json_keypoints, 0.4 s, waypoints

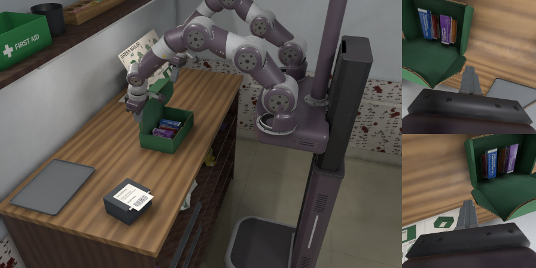R 579 -182 193, 20 20 -96, 3 98 21, 0. L 587 168 190, 20 -21 -96, 1 98 -21, 0. Base. Camera 0 1164 908, 26 -78 -57, -95 -31 -1
{"right": {"points": [554.9, -206.0, 307.9, 578.9, -191.7, 190.8, 579.5, -172.2, 195.0]}, "left": {"points": [562.9, 192.6, 305.2, 587.1, 177.7, 188.1, 586.9, 158.2, 192.3]}, "base": [0.0, 0.0, 0.000]}

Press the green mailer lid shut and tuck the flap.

{"right": {"points": [583.1, -166.2, 314.7, 606.8, -152.3, 197.5, 607.4, -132.3, 201.7]}, "left": {"points": [590.1, 151.9, 312.4, 614.2, 137.1, 195.3, 613.9, 117.5, 199.5]}, "base": [-0.1, 0.0, 0.000]}
